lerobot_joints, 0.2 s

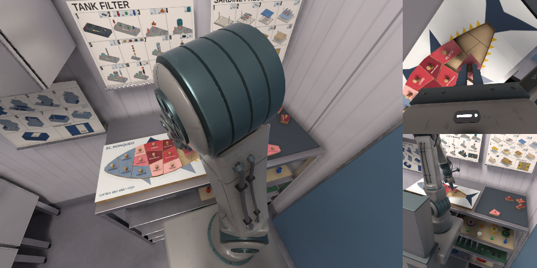R joints -71 11 -56 136 -9 31 68, 407 63 88, 18 -19 -97, -70 -71 1, 12. Torso joints 532. Base. Head -17 49. Camera -2 127 641, 63 -19 -75, -29 -96 0
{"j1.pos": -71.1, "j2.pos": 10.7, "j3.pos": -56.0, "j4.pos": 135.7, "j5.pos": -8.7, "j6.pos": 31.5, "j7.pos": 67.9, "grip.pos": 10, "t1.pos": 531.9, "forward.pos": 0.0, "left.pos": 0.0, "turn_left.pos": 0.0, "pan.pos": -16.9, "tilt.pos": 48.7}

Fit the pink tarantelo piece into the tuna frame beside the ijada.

{"j1.pos": -73.1, "j2.pos": 13.0, "j3.pos": -54.8, "j4.pos": 136.9, "j5.pos": -6.9, "j6.pos": 30.1, "j7.pos": 72.6, "grip.pos": 0, "t1.pos": 532.0, "forward.pos": 0.0, "left.pos": 0.1, "turn_left.pos": 0.0, "pan.pos": -16.9, "tilt.pos": 48.7}
